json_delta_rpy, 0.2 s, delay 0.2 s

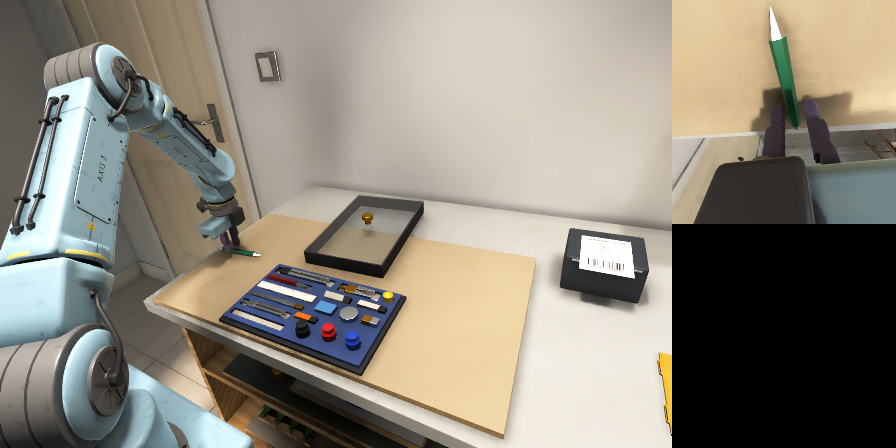R 545 285 41, 1 0 -100, -99 -13 -1, 21. Base. Camera 16 -402 499, 72 50 -48, 51 -85 -12

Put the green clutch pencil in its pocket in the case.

{"arm": {"position": {"x": 0.1, "y": -0.3, "z": -3.3}, "grip": 0.30}}
